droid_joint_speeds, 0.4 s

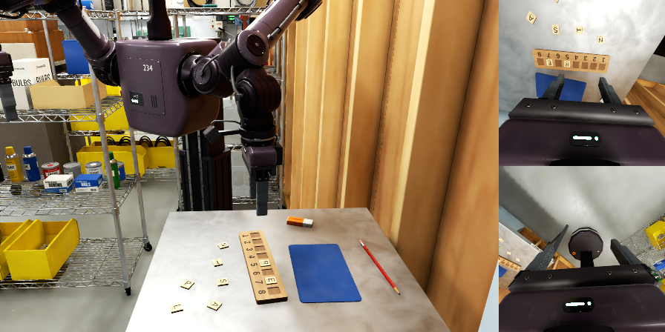R joints 141 -11 -133 62 -74 68 151, 530 14 1191, 0 0 -100, 0 -100 0, 110. L joints 17 134 -35 116 -58 31 59, 303 519 1028, 1 1 -100, -71 -70 -1, 67. Torso joints 720. Camera 853 889 1361, -76 -54 -36, -58 82 -1

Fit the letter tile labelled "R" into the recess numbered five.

[0.00, 0.01, 0.01, 0.01, 0.00, -0.01, 0.00, 0.00, 0.11, -0.04, 0.01, 0.04, -0.13, -0.03, -0.02, 0.28, 0.001]
